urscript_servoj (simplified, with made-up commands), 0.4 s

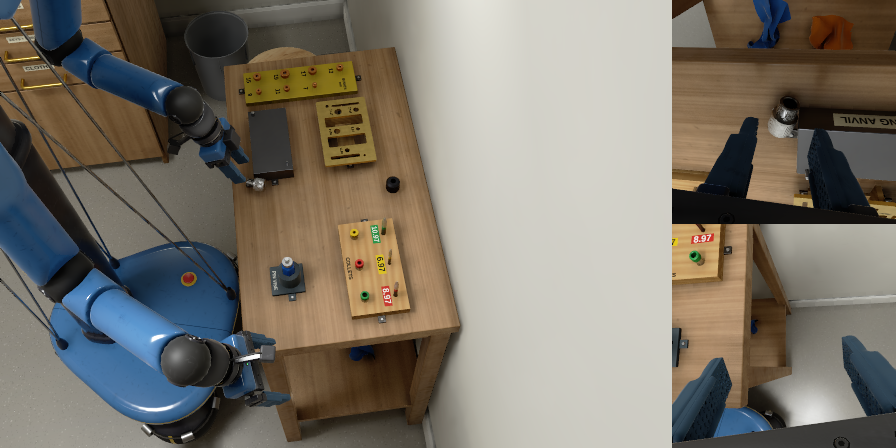R joints 29 2 109 28 -92 134, 500 -327 165, 47 27 -84, 42 -91 -6, 94. L joints -22 -29 123 -8 -73 27, 325 151 75, 38 0 -93, -7 100 -3, 44. Torso joints 788. Base. Camera 693 -716 1398, -9 49 -87, 99 14 -2
right: servoj([0.5004, 0.0344, 1.9092, 0.4858, -1.6116, 2.3316])
right: rq_move(0)
left: servoj([-0.3786, -0.5129, 2.1523, -0.1436, -1.2805, 0.4748])
left: rq_move(136)
set_torso([0.788])
set_base([0.000, 0.000, 0.0000])

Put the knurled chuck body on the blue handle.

left: servoj([-0.3803, -0.5177, 2.1317, -0.1551, -1.2625, 0.4377])
set_base([0.000, 0.000, -0.0001])
